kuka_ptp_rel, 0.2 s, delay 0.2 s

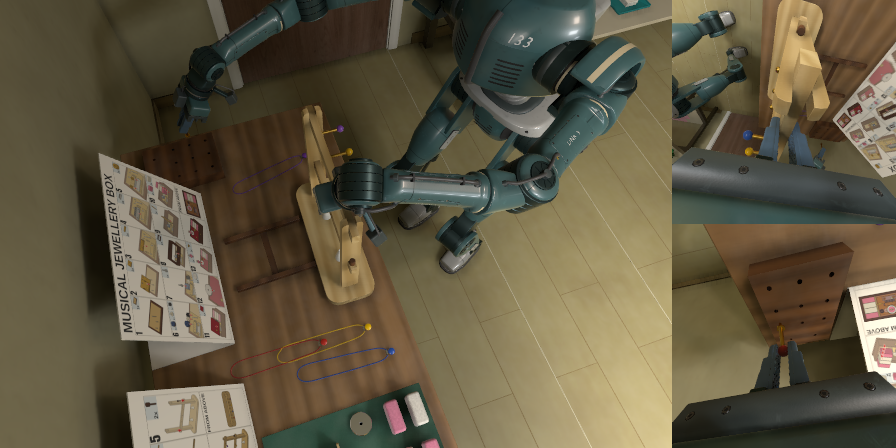R joints 71 41 -66 50 56 -61 28, 689 -442 126, 51 -18 -84, 31 95 -2, 12. L joints 95 13 -68 45 103 -104 -74, 575 71 329, -14 -40 -91, 93 -37 2, 13. Torso joints 365. Base. Camera 840 409 1097, -26 -35 -90, -78 62 -2

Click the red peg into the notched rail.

R: PTP_REL {A1 0.18, A2 5.95, A3 0.71, A4 13.02, A5 -1.82, A6 0.09, A7 -0.10}
R: GRIP(0.3)
L: PTP_REL {A1 0.01, A2 -0.07, A3 -0.02, A4 -0.14, A5 -0.01, A6 -0.01, A7 -0.07}
L: GRIP(0.3)
